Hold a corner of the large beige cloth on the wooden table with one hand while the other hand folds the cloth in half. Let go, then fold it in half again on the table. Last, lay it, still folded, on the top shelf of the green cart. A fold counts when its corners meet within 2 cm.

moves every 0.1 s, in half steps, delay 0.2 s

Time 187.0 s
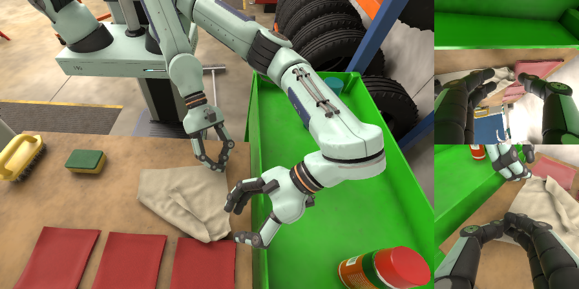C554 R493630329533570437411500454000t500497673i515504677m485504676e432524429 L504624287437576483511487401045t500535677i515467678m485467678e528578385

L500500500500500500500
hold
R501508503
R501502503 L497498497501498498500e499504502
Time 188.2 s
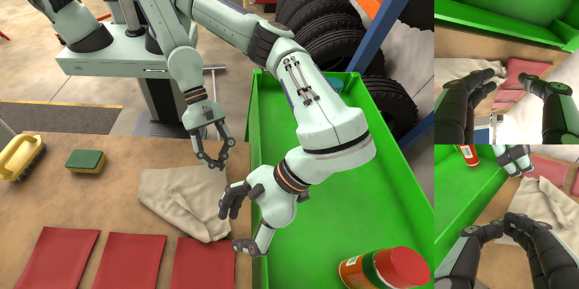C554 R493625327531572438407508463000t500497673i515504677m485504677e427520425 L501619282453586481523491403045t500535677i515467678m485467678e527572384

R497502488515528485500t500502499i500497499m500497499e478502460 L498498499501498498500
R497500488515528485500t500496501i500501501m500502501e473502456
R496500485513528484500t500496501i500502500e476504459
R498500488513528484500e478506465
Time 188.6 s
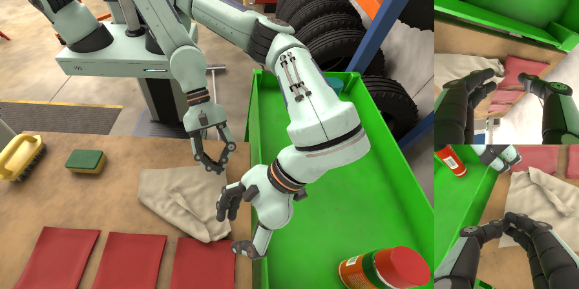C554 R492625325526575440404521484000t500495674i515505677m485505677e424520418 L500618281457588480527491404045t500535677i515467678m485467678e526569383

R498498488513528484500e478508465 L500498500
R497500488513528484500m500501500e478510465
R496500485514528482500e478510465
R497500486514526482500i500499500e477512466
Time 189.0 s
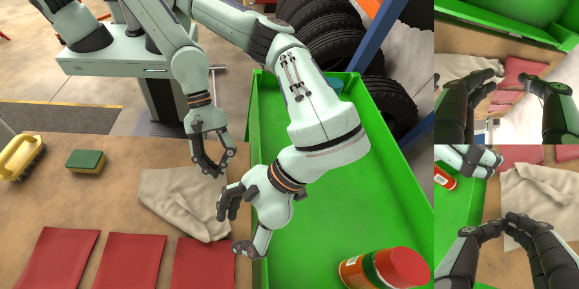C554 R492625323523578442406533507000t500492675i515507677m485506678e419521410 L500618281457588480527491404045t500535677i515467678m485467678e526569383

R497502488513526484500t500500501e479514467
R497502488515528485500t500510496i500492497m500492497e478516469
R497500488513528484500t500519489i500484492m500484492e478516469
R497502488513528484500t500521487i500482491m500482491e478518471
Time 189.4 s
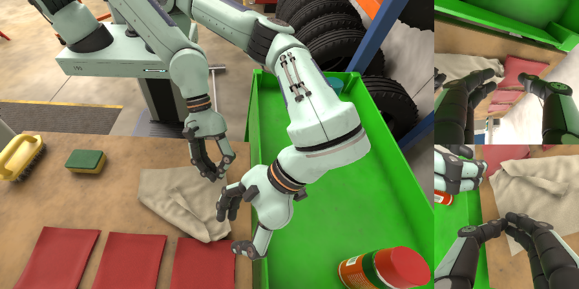C554 R491625319521582447415543532000t500492675i515506678m485507678e415524403 L500618281457588480527491404045t500535677i515467678m485467678e526569383

R497500488514528482500t500514492i500488494m500488494e480516472
R497498488514528482500t500508496i500493497m500493497e480518470
R497500488513528484500t500502499i500498499m500498499e481520472
R497500486513528484500t500497501i500503501m500503501
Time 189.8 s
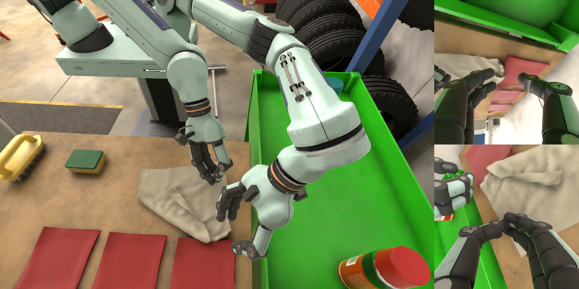C554 R490626317520585451430548553000t500495673i515504676m485504676e411527397 L500618281457588480527491404045t500535677i515467678m485467678e526569383

R497502486513528484500t500497501
R497502488513524484500e483520478
R496504489513522486500e480522476
R495508491508516491500e486520481 L498500499
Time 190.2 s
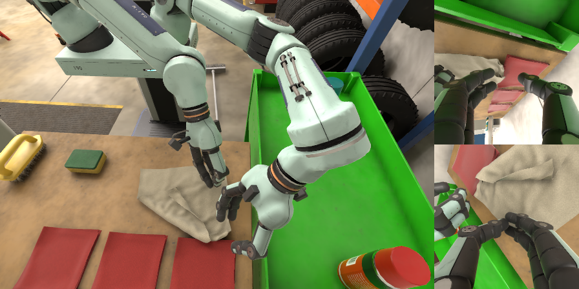C554 R490626314520587456448548571000t500493674i515506677m485506677e408531392 L500618281457588480527491404045t500535677i515467678m485467678e526569383

R499514497504510495500e494518489
R500520500t500504499i500497499m500497499
R500522500t500514493i500489495m500489495
R499520502t500517491i500486493m500486493
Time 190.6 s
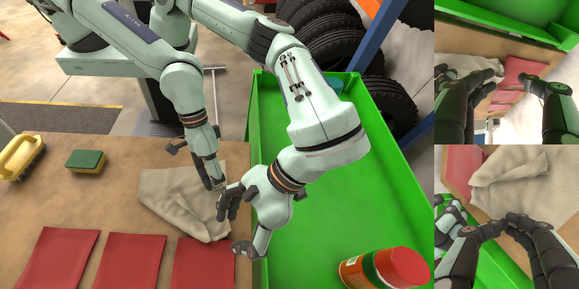C554 R489628313521588458459547578000t500492675i515507677m485507677e405535388 L500618281457588480527491404045t500535677i515467678m485467678e526569383

R498516506t500510495i500491496m500491496
R496512514t500503498i500497499m500497499
R493506521t500504498i500496498m500496498
R491506527t500515492i500488494m500488494
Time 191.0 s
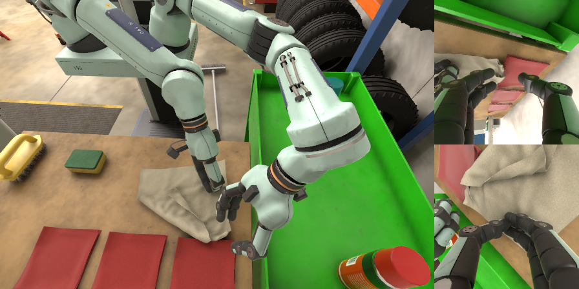C554 R489632314521588458459547578000t500495674i515504676m485504676e405537388 L500618281457588480527491404045t500535677i515467678m485467678e526569383

R489506530t500523487i500482491m500482491
R488504532
R488504532
R489504530
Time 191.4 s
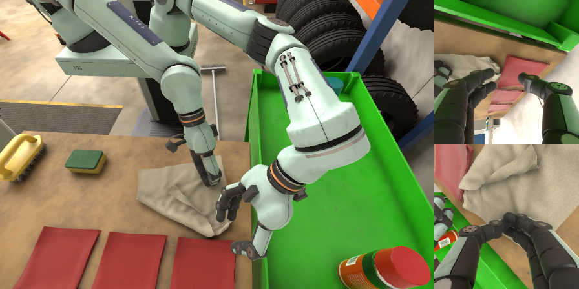C554 R487633319522588458459547578000t500495673i515503676m485503676e404532389 L500618281457588480527491404045t500535677i515467678m485467678e526569383

R492502529t500522488i500483491m500483491
R493504521
R494504515
hold
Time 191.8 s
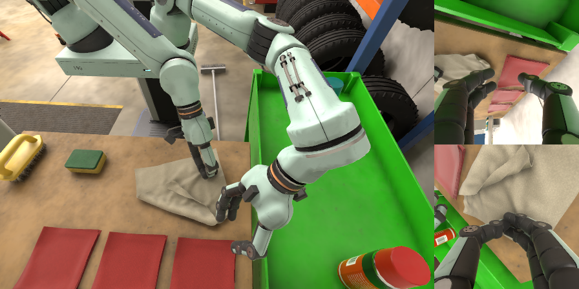C554 R486633324522588458459547578000t500496673i515503676m485503676e404526392 L500618281457588480527491404045t500535677i515467678m485467678e526569383

hold
hold
L499502508500502500500
L497504518500504500500
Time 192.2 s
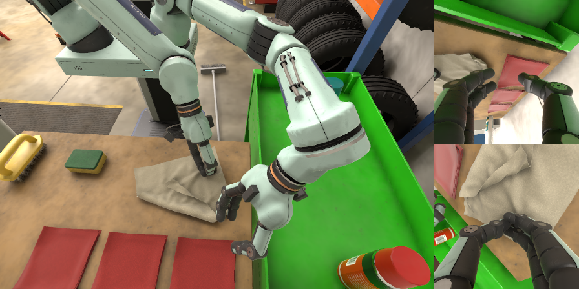C554 R485632326522588458459547578000t500496674i515503676m485503676e404524393 L500618281457588480527491404045t500535677i515467678m485467678e526569383

L494508530502506501500
L492512540504508502500
L489514545504508502500
L491514546502508501500e527518529
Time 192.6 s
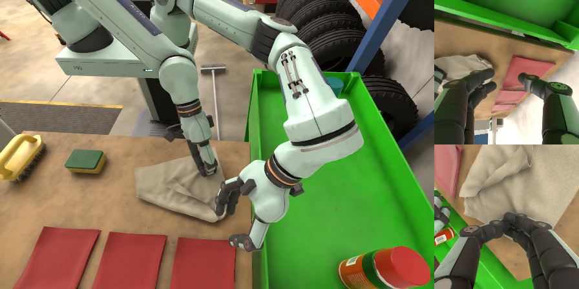C554 R485632326521588458459547578000t500496674i515503676m485503676e404524392 L499619285457588482524492403045t500535677i515467678m485467678e529570385

L492516534502508501500
L495518522
L497522512
L499524506
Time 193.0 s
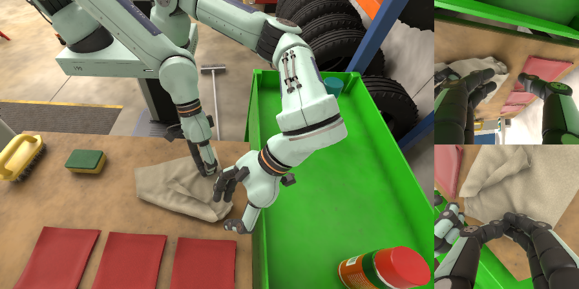C554 R485632326521588458459547578000t500496674i515503676m485503676e404525392 L497622294456588485519493402045t500535677i515467678m485467678e534573391

L499522502
L498520499
L501516498
L502512494
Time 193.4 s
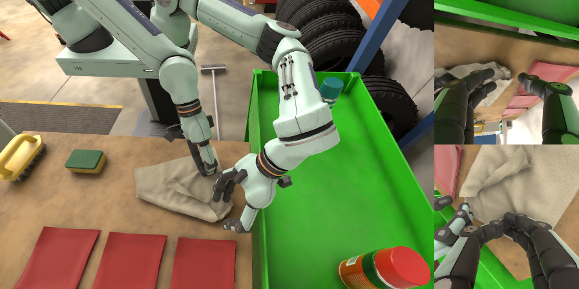C554 R485632326521588458459547578000t500496674i515503676m485503676e404524392 L497627295455588486518493402045t500535677i515467678m485467678e535576393

L502506490
L502504486
L503502484
L503500484
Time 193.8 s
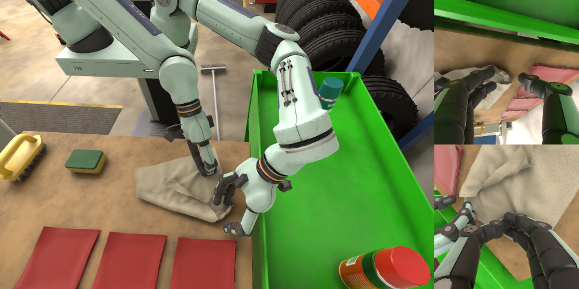C554 R485632326521588458459547578000t500496674i515503676m485503676e404524392 L497629294455588486518493402045t500535677i515467678m485467678e534577392

L503500484
L503502484500500500500
L503502484
L504502485e485504485
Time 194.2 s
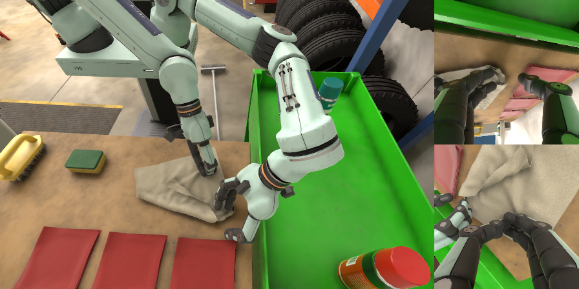C554 R485632326521588458459547578000t500496674i515503676m485503676e404524392 L498629290455588486518494402045t500535677i515467678m485467678e531576388

L503502484i500501500
L503502484
L505502483
L505502483
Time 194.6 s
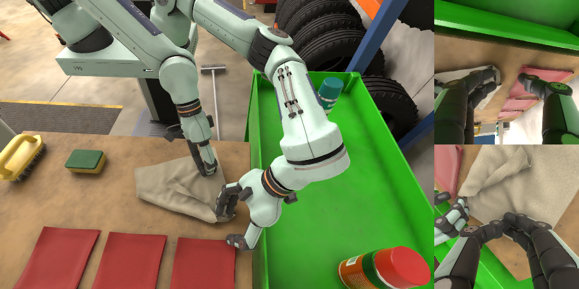C554 R485632326521588458459547578000t500496674i515503676m485503676e404524392 L499629287455588486518494402045t500535677i515466678m485467678e528576385

L503502484
L503502484
L504502485
L504502485i500502501
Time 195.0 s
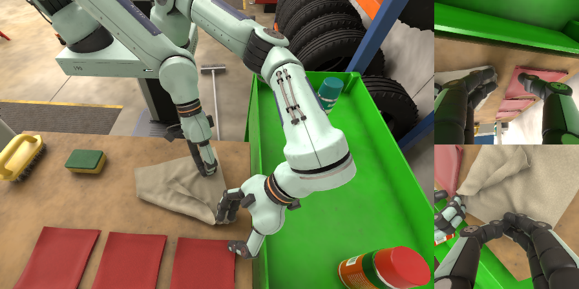C554 R485632326521588458459547578000t500496674i515503676m485503676e404524392 L499629283455588486518494402045t500535677i515466678m485467678e524575381

L503502488
L502502490
Li500502500
hold
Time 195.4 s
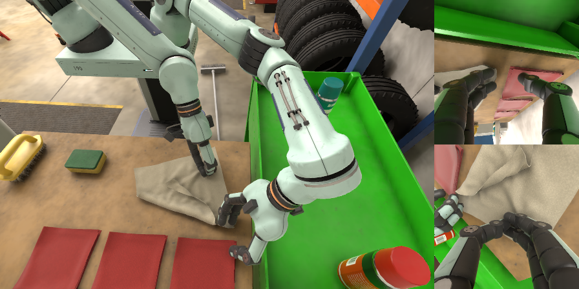C554 R485632326521588458459547578000t500496674i515503676m485503676e404524392 L500629281455588487518494402045t500535677i515466679m485467678e521574378

hold
L502502496i500502499
L502502494
L502502490
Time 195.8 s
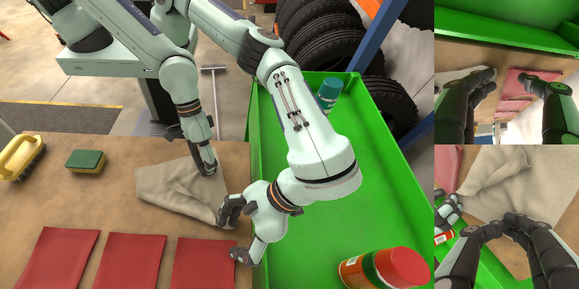C554 R485632326521588458459547578000t500496674i515503676m485503676e404524392 L500629280455588486518494402045t500535677i515467679m485467678e520574378

L503502488
L502502486
L503502484i500502500
L503502482
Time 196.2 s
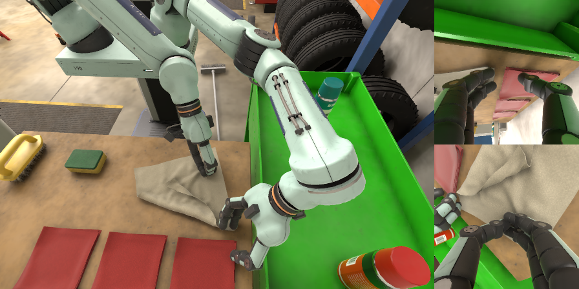C554 R485632326521588458459547578000t500496674i515503676m485503676e404524392 L501629278455588486518494402045t500535677i515466678m485467678e518573376

L504502485
L504496486
L503492488
L499480491i500500501
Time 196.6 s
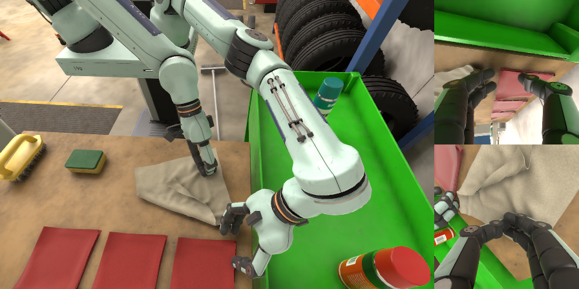C554 R485632326521588458459547578000t500496674i515503676m485503676e404524392 L501629275455588486518494402044t500535677i515468678m485467678e512571371

L500472496i500499500
L498470506502496496500
L494474513505490493500i500499500
L491478522507484490500
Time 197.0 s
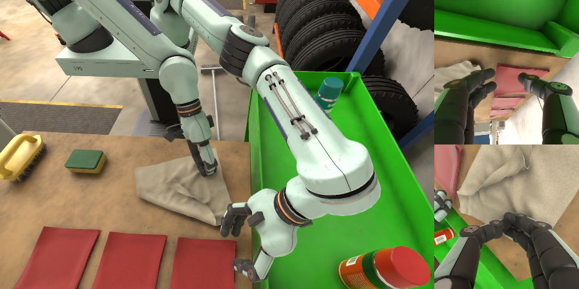C554 R485632326521588458459547578000t500496674i515503676m485503676e404524392 L501625274455588486518494402044t500535677i515468678m485467678e508568369

L486484529509482489500
L482488536512478488500e545492532
L480486537513476486500e535484526
L479486539513476484500e527474523
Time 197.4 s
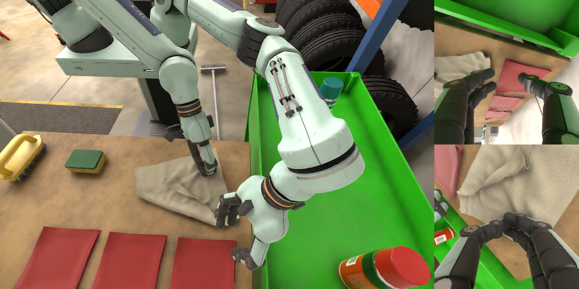C554 R485632326521588458459547578000t500496674i515503676m485503676e404524392 L499621279464592486530497405045t500535677i515467678m485467678e519567376

L480486537513476484500e518468514
L485490530512480488500
L491494522508486491500
L494498513
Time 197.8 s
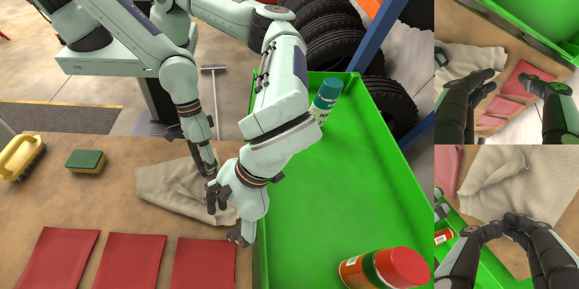C554 R485632326521588458459547578000t500496674i515503676m485503676e404524392 L495618287478597489547501411045t500535677i515467678m485467678e525562381

L498496504503498499500
hold
L498500499
hold
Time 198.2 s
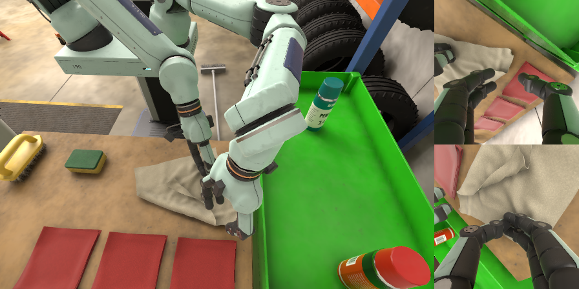C554 R485633326521588458459547578000t500496674i515503676m485503676e404524392 L495618289481598491551502414045t500535677i515467678m485467678e526559382

R500498500
R500490500
R498478499500498500500
R497464501498496499500
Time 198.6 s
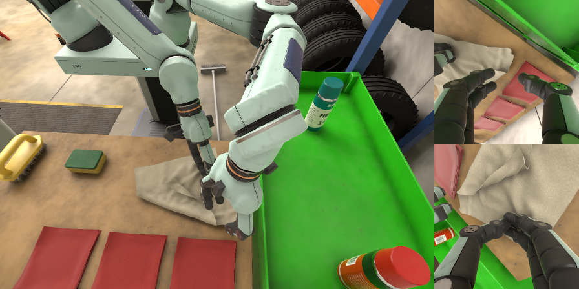C554 R485632326521588458459547578000t500496674i515503676m485503676e404524392 L495618289481598491551502414045t500535677i515467678m485467678e526559382

R490466502495490502500
R484478502491482507500
R480490502487474510500t500519489i500484492m500484492
R478494501485470509500t500513493i500489495m500489495
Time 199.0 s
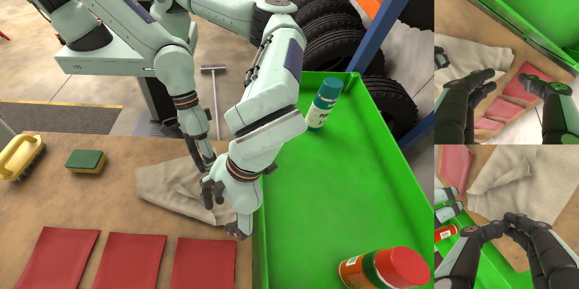C554 R484626326523588457456548576000t500496674i515503676m485503676e402519393 L495618289481598491551502414045t500535677i515467678m485467678e526559382

R475496502485468509500t500507496i500494497m500494497
R475496502485468511500t500502499i500498499m500498499
R475498502485468511500t500496501i500503501m500503501
R475498502485468511500
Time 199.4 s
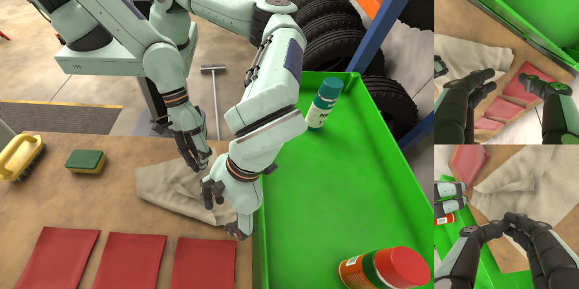C554 R479625327526585453439552560000t500496674i515504677m485504677e399513394 L495618289481598491551502414045t500535677i515467678m485467678e526559382

R475498502485470511500
R475498502485470509500 L501500503501500498500
R475498502485470509500 L501504507502498494500
R475498502485470509500 L501508513504496491500
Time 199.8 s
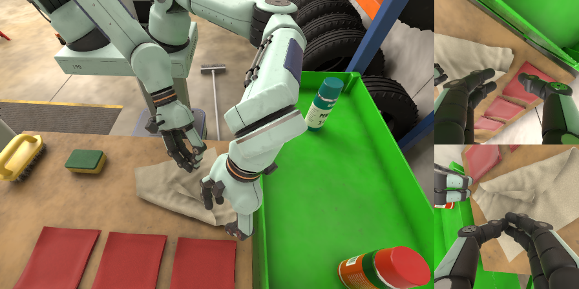C554 R474624327532581450422552534000t500493675i515506677m485506677e397508397 L495618289481598491551502414045t500535677i515467678m485467678e526559382

R475500502487470510500e468490484 L501510518506494487500
R474498500487470510500 L503512519508494486500
R474496500485470511500 L503512519508494486500
R475498502483468510500 L502512520508494486500
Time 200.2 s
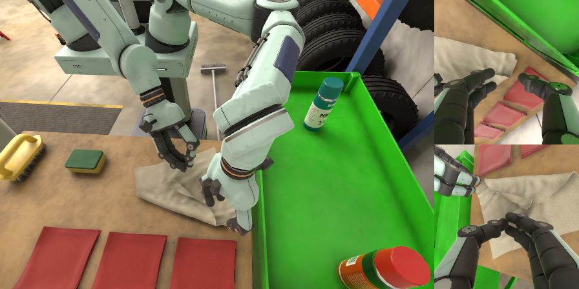C554 R469624327537578450413548511000t500492675i515506678m485506678e394505397 L495620292489599494554501416045t500535677i515467678m485467678e526557382

R477498503483468508500t500500501i500499500m500499500 L505512519507494488500
R474496500485468509500 L501508513505496489500
R476496501485468509500t500501500 L501504507
R475498502485468509500
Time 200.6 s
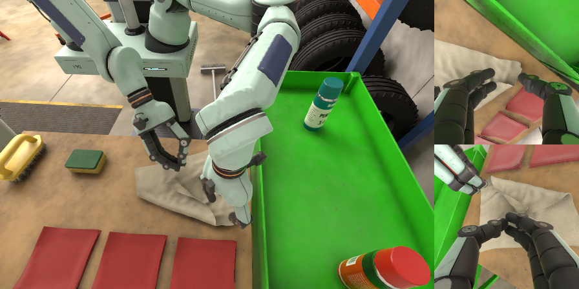C554 R464623328543575450410542485000t500492675i515506678m485506678e382505390 L496622296498600499557500418045t500535677i515467678m485467678e525554382

R474498500485468509500 L500500500502498501500
R476498501485468511500t500501500 L498500499
R474498500485468511500i500499499
R475498502485468509500i500498499m500498499
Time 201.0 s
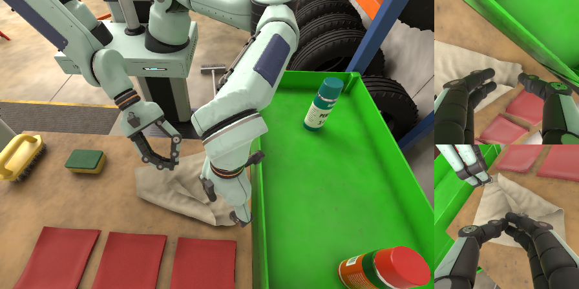C554 R459623328549573452414534463000t500492675i515506678m485506678e372505386 L496623297500600500558500418045t500535677i515467678m485467678e525553381

R474498500485468509500t500501500
R474498500485468509500
R476496501485468509500
R475498502485468509500
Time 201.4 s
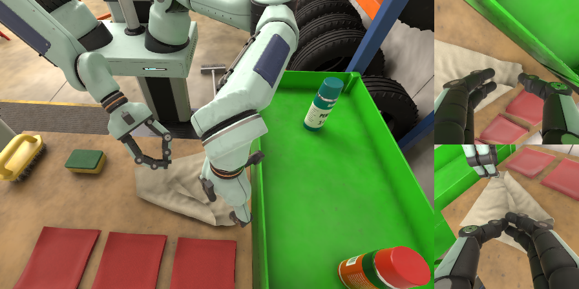C554 R453622328555571456424520438000t500493675i515506678m485506678e363506383 L496623297500600500558500419045t500535677i515467678m485467678e525553381

R476498501485468509500
R474500500485470509500
R470504498488474508500
R465514496491480505500
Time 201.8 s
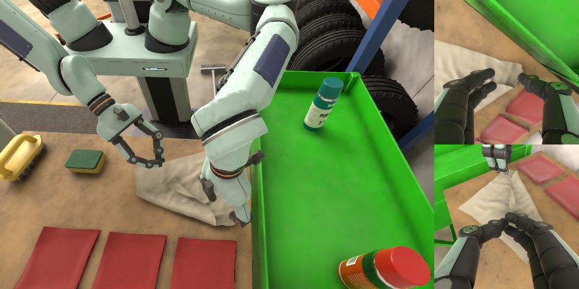C554 R449622328559571461438509422000t500493676i515506678m485506678e354507381 L496623297500600500558500419045t500535677i515467678m485467678e525553381

R461524494494488504500
R462532492
R473530493500498500500
R485528496
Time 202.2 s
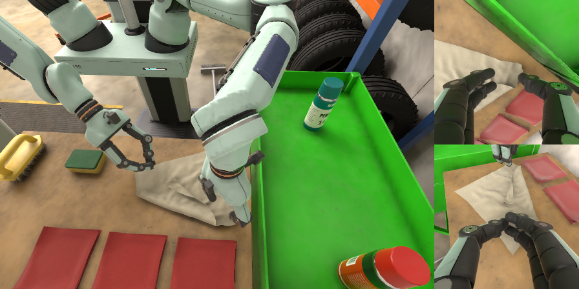C554 R442625328561571465450500413000t500493676i515506678m485506678e345510378 L496623297500600500558500419045t500535677i515467678m485467678e525553381

R494522499
R498514499
R499512502t500510496i500492497m500493497
Rt500519490i500484493m500486494
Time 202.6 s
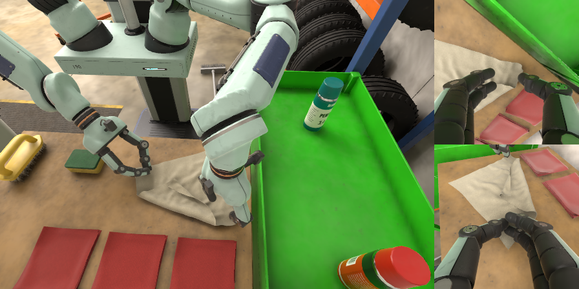C554 R438630326562570465451499413000t500493676i515506678m485505677e341515376 L496623297500600500558500419045t500535677i515467678m485467678e525553381

Rt500525485i500480489m500481490
Rm500481491
hold
Rt500522487i500482490
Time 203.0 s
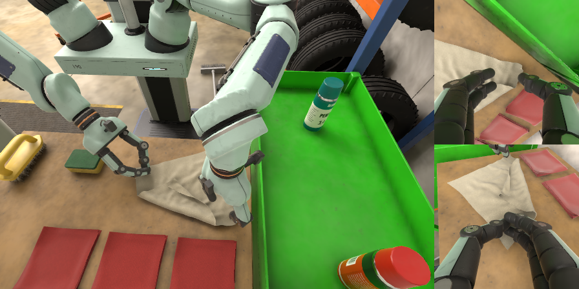C554 R438630326562570464451499413000t500496674i515504677m485504676e341515375 L496623297500600500558500419045t500535677i515467678m485467678e525553381

hold
hold
hold
hold
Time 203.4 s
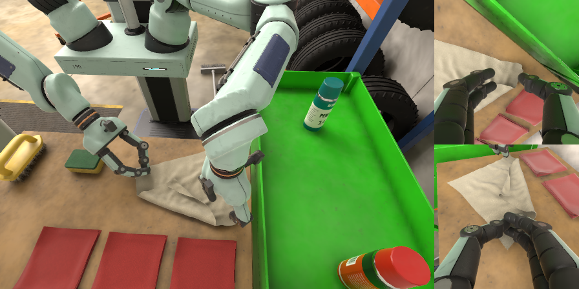C554 R438630326562570464451499413000t500496674i515503676m485504676e341515375 L496623297500600500558500419045t500535677i515467678m485467678e525553381

hold
hold
hold
L499506502
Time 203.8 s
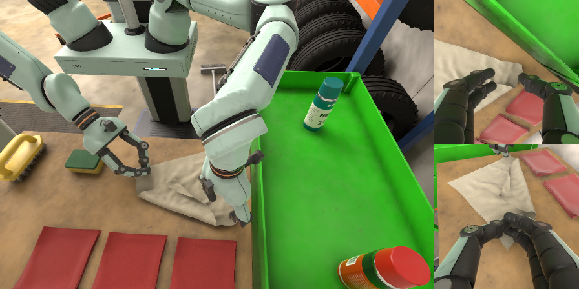C554 R438630326562570464451499413000t500496674i515503676m485504676e341515376 L496623297500600500558500419045t500535677i515467678m485467678e525553381

L499512502e501514498
L498522504
L500528504
L501528503
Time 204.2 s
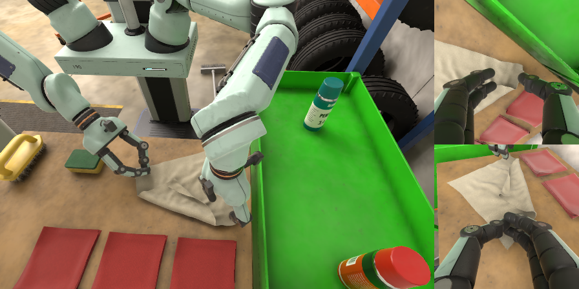C554 R438630326562570464451499413000t500496674i515503676m485504676e341515376 L496624297500600500558500419045t500535677i515467678m485467678e525554381

L501526503
L499522502
L500518500
L501512498
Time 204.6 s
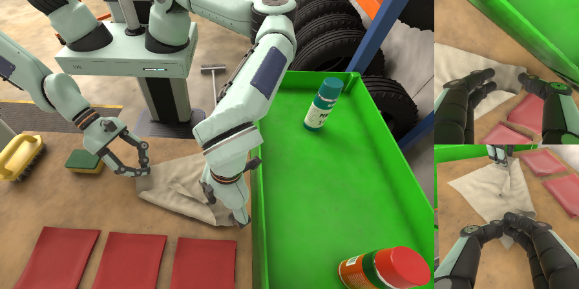C554 R438630326562570464451499413000t500496674i515503676m485504676e341515376 L496630298500600500558500419045t500535677i515467678m485467678e526557382

L500508500
hold
L502508501
Li500499500m500499500
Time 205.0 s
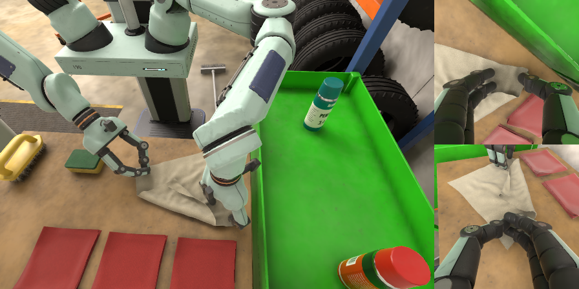C554 R438630326562570464451499413000t500496674i515503676m485504676e341516376 L496632298500600500558500419044t500534677i515468678m485468678e526558382

hold
Lt500499500i500501500m500501500
L499508502t500495500i500504500m500504500
L498508504
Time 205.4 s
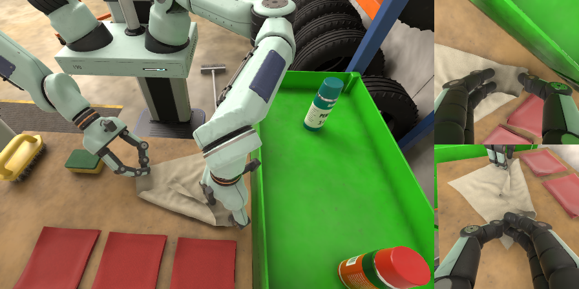C554 R438630326562570464451499413000t500496674i515503676m485504676e341516376 L496632298500600500558500419044t500534676i515467678m485467678e526558382

L498508506t500495500i500504500m500504500e505512504
L497506507t500496500i500504500m500504500
L497506507t500496500m500504500
L496506505t500496501i500504501m500504501
